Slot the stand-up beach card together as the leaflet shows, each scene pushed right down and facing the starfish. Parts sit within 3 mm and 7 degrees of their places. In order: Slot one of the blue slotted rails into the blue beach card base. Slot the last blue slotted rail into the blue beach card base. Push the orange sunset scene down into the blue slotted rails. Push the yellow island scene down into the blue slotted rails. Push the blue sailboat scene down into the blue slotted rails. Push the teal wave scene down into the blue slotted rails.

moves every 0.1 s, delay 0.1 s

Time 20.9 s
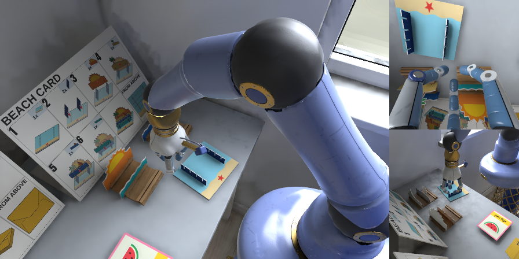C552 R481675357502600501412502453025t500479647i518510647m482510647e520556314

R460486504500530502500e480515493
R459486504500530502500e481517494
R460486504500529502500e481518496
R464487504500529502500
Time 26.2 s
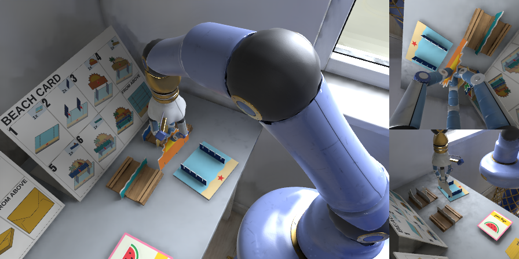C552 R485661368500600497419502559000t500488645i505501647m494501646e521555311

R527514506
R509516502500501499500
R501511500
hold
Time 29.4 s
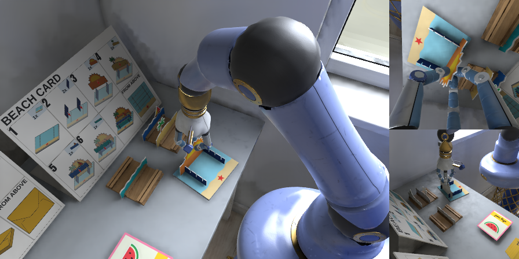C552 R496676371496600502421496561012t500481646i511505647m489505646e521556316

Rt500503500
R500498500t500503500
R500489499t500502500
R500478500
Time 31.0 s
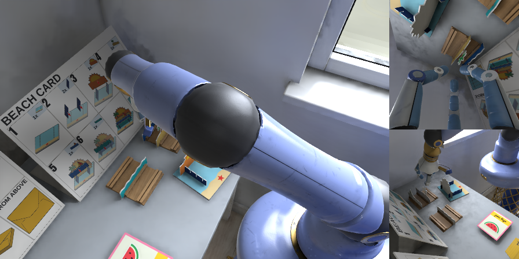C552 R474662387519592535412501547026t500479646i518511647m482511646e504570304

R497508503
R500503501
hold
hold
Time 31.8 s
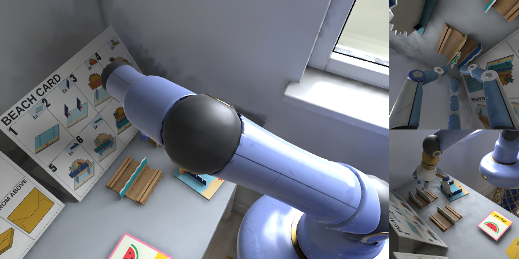C552 R472669389519591537411500545026t500479646i518511647m482511646e501575305

R501518499t500501500i498499499
R500513499t500505498i493496497m507496497
R500507500t500503500i497498500m503498500
Rt500504499i495497498m504497498
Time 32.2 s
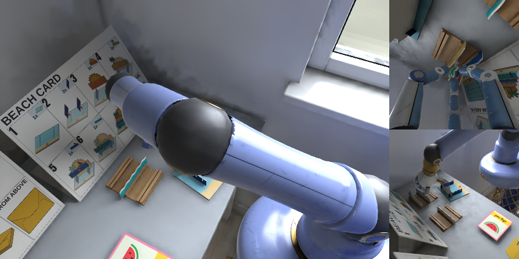C552 R472676389519591536411501545021t500481646i516509646m484509646e499578307

Rt500499502i501501502m498501502
Rt500500501i499500500m501499500
Rt500504499i495497498m506497498
Rt500504500i497498501m503499501
Rt500505500m502499501
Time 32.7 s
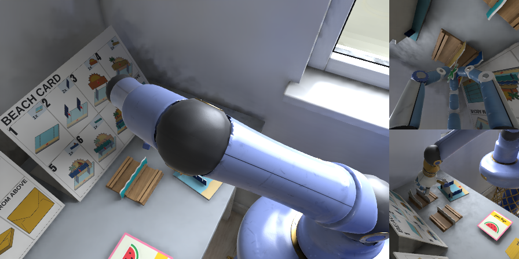C552 R472677389519591536411500545014t500484646i513507645m488507645e499578307

Ri499499502m501499502
Rt500504500i496498500m503498500
Rt500505500i495497500m504497500
Rt500501500i495497500m504497500
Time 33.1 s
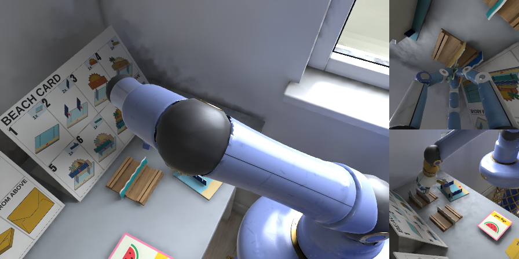C552 R472677389519591536411500545006t500489647i510506647m490506647e499578307

Rt500499500i495497500m500499500
Rt500506497i494496496m506496496
Rt500512494i489493492m512493492
Rt500515492i485491487m516491488
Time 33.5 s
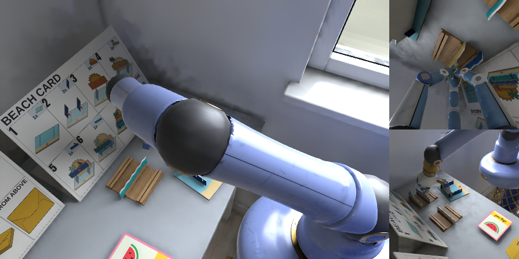C552 R472677389519591536411500545002t500489647i506504648m492504647e499578307

hold
R500498500i485490489m515491490
R500490500
R502479498
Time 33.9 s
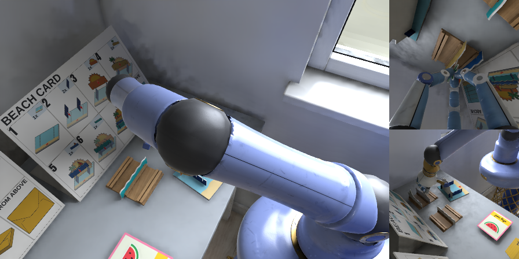C552 R472676389519591536411500545000t500491646i505504646m494504645e499578307

R509470490500502500500
R516464481500504500500
R522464475499506499500e521475476
R525466471499507499500e523476474
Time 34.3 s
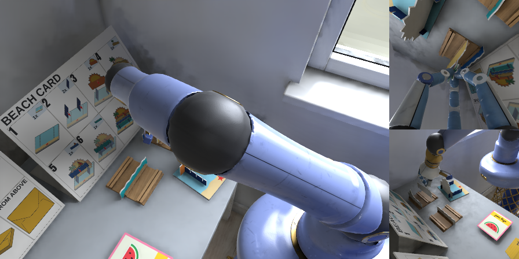C552 R476665385519591536412500547000t500491646i505504646m494504645e505570302

R525468470499507499500e526476475
R527469469499507498500e529477477
R528472468499508498500e529480478
R527480468499509498500
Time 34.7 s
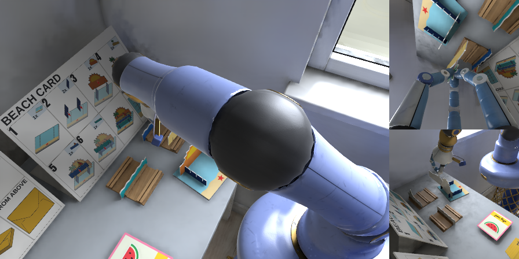C552 R486650372523591533416501555000t500491646i505504646m494504645e516559291

R521505474499506498500
R514530483
R506543492
R502542498
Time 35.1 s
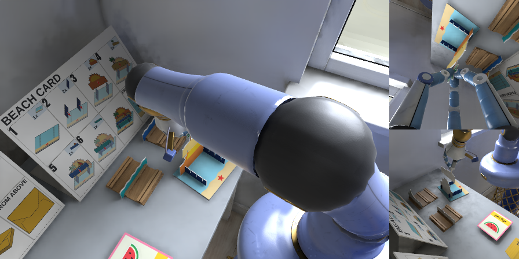C552 R496651361527591531421503561000t500491646i505504646m494504645e523556285

R500532500
R500521500
R500509499
R500502500
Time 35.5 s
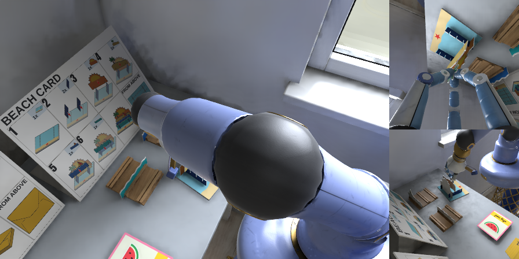C552 R496666361528591530421504562000t500491646i505504646m494504645e515561286

R500500500
hold
hold
R501501498502501500500
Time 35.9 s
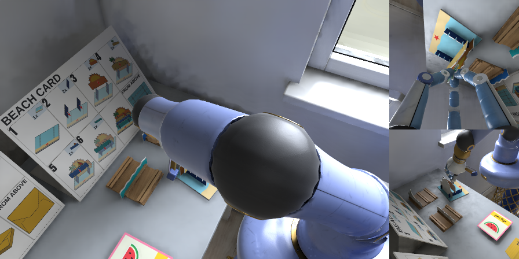C552 R496667361528591530421503562000t500491646i505504646m494504645e515561286

R502503497504501499500
R502504497
R501505499
R500508500
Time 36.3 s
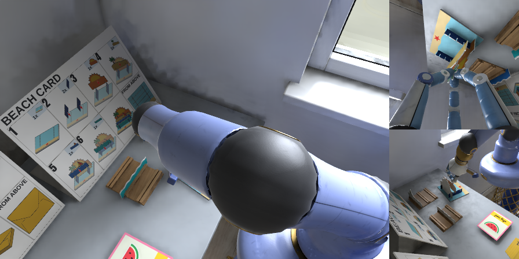C552 R497668360529590533422502562000t500491646i505504646m494504645e514563284

R500511500e492508498
R500511500e492508498
R500509500e495506500
R500508500e496504502
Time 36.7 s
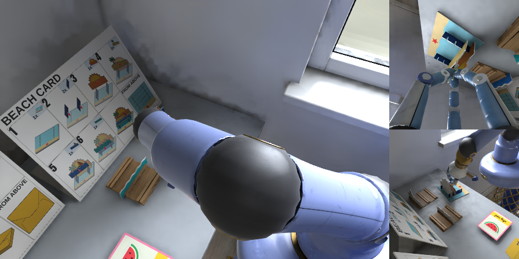C552 R497673360529590533422502562000t500491646i505504646m494504645e511566283

R500508500
R500507500
R500505500
hold
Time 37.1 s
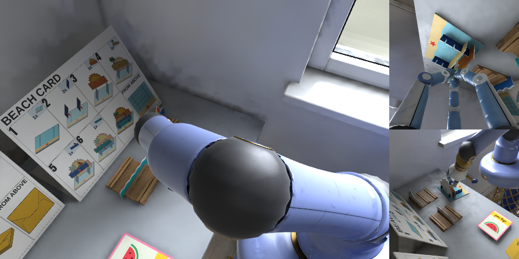C552 R497676360529590533422502563000t500491646i505504646m494504645e510567284

hold
hold
Rt500507497i492495496m508495496
Rt500501500i499500500m501500500
Rt500499500i501500500m499500500
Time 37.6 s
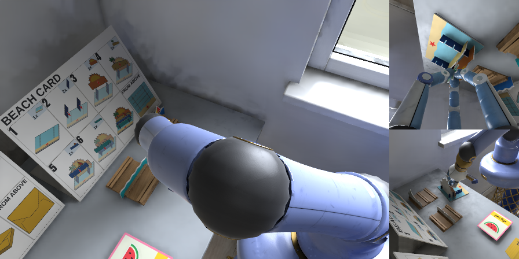C552 R497676360529590533422502562000t500491646i505504646m494504646e509567284

R500499500t500498499i501500499m499501499
R501498500t500498499i502500499m498501499
R501497500t500498499i502501499
Rt500494500i506503500m495502500
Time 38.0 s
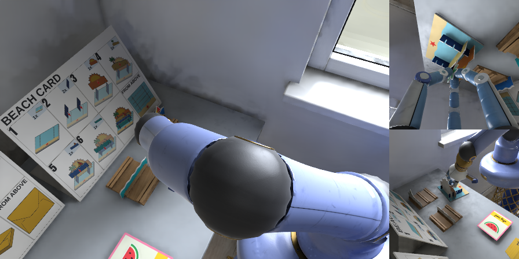C552 R497676360529590533422502562005t500488646i507505646m492506645e510567284

Rt500495501i506503501m495502501
R500500500t500497501
Ri503501501
R500498500
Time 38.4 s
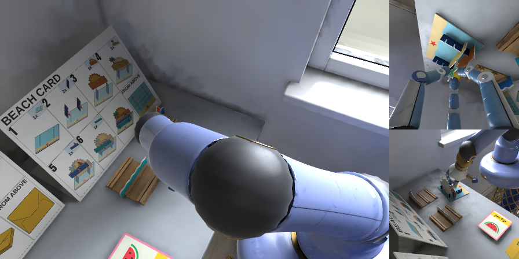C552 R497675360529590533422502562015t500483647i513508646m487508646e510567284

R500490500m499501500
R500480501i501500500
R498468504
R495462511499500500500t500498500i503501500m497501501
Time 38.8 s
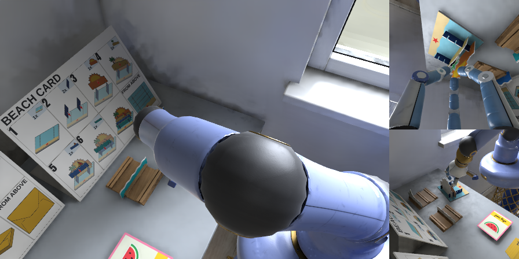C552 R497669360528590533422502562017t500483647i514508647m486508646e512564283

R490472519496499502500t500495500i504502500m496502501
R486486527492497505500t500496500m496502500
R482498536489496507500
R480503542488495508500e490505551
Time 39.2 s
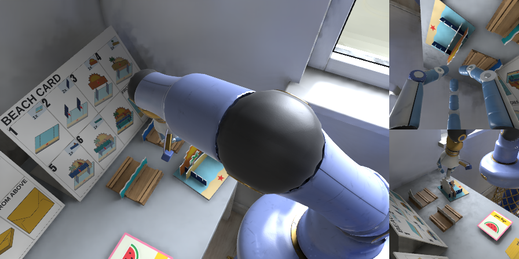C552 R491659369523594526420503560024t500479647i517510647m483510647e516559291

R478506544487495509500e488512553
R476508545488495509500
R476509545488495509500
R477509545487495509500
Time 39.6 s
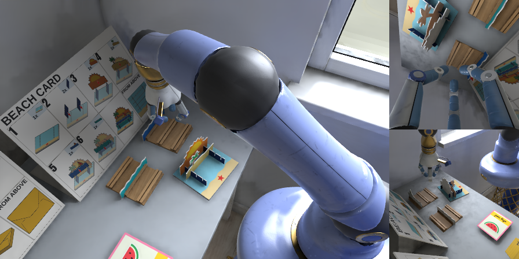C552 R481662387510599509416504554026t500479647i518510647m482511646e511564314

R478509542487494510500
R480510538488495510500
R482514532491496508500
R485517527494497506500
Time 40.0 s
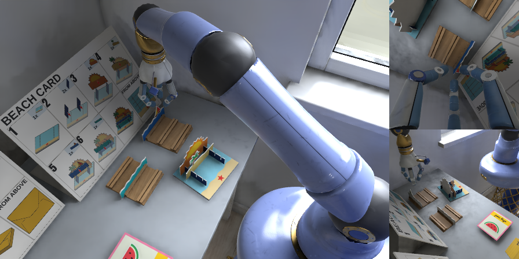C552 R472666404498600491412502547026t500479647i518510647m482511646e510576338

R491519516
R497517506
R499510500
hold
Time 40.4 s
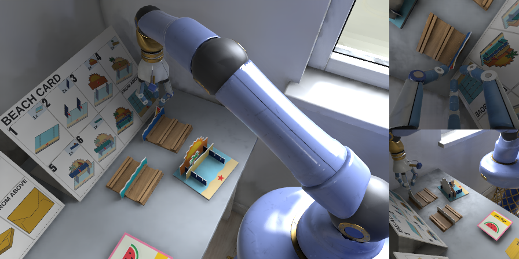C552 R468673409494599487411501545026t500479647i518510647m482511646e510587349

hold
hold
R499504501499500500500
R499509502
R499516502499500501500
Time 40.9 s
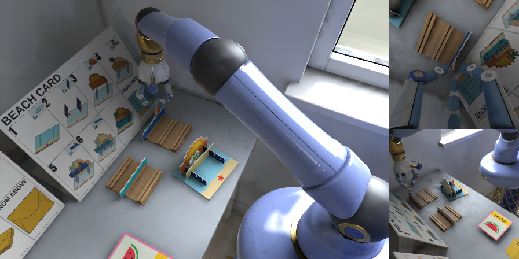C552 R468674409494599487411501546026t500479647i518510647m482511646e510587349

R500521500t500503500i497499500m502499500e495511502
R501521499t500502499i498499499
R501517500t500506497i492496496m507496497
R500509500t500502500i498499500m503498500
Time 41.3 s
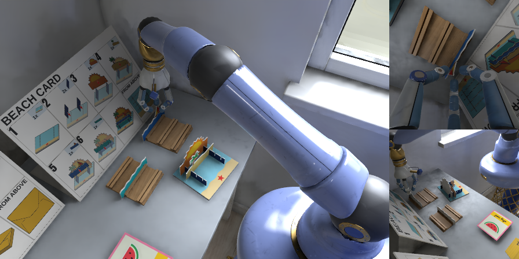C552 R468682410493599486411501546023t500481647i516510647m483510646e508592351

Rt500503499i496497498m504498498
Rt500506497i492495496m507496496
Rt500502501i499499501m501499501
Rt500501502i500500503
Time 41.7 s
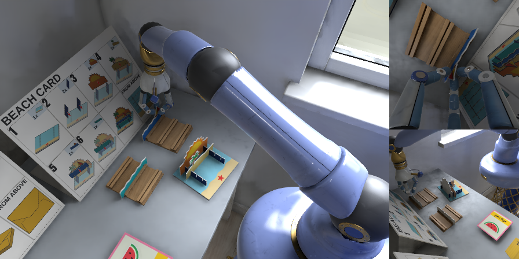C552 R468684410493599486411500546011t500486645i511506644m488507644e508593351

Rm498501504
Rt500503501i498499501m502499501
Rt500505500i496498500m504498500
Rt500505500i495497500m505497500
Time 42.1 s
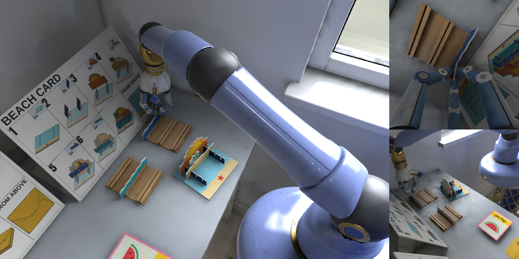C552 R468684410493599486411500546010t500487647i511506647m488507647e508593351

Rt500505500i496497500m504498500
Rt500500499i495497500m500499500
Rt500505497i494496496m505497496
Rt500510494i489493492m511493493
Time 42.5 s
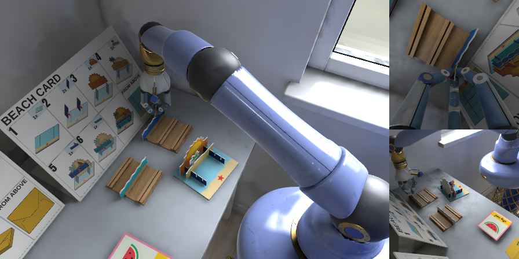C552 R468684410493599486411500546003t500490648i508505648m492505647e508593351

Rt500515492i485490488m516490489
Rm515491490
Rm514491491
hold
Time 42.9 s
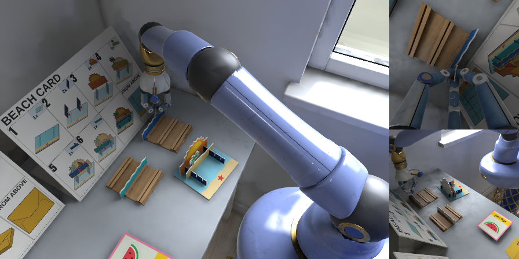C552 R468684410493599486411500546000t500491646i505504646m494504645e508593351

Rm514491490
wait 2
R501489500
R503477498
R514469488500502500500
R525468477499504499500
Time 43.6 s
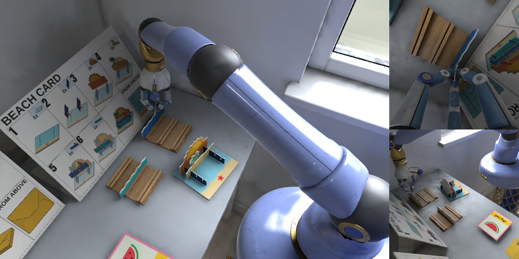C552 R469679410493599486411500546000t500491646i505504646m494504645e509590350

R533469471499505499500i487491490
R536473469499505499500
R537475467499505499500e519460469
R538476466499504499500
